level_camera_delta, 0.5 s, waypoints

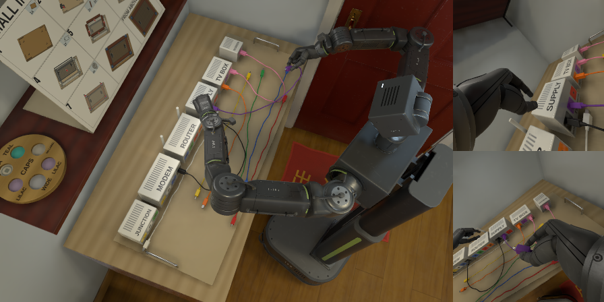R 276 1141 870, -62 47 -63, -46 44 77, 2, tips 13 28 104, 13 49 105, 6 38 52, -9 36 47, -18 35 43. L -51 1226 753, -15 88 45, 27 47 -84, 3, tips 13 -28 105, 13 -51 106, 5 -36 62, -8 -34 56, -18 -33 50. Base. Camera 1397, 3 91 41, 100 -3 0

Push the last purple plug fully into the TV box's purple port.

R420575533479529491498t503525489i505475488m500500501r500501500l500500500 L514510572500500500501t500500500i500499500m500500500r500500500l500500500 B500500500
